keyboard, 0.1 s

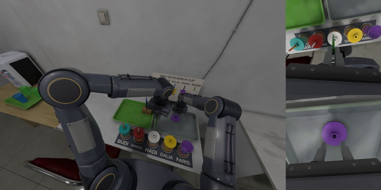R 299 720 482, 0 100 -1, 97 0 -26, 36. L 83 479 306, 0 100 0, 86 0 -50, 6. Base. Camera 789, 0 70 72, 100 0 0

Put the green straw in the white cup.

R> d1 f1 w2 L> d1 s3 x6
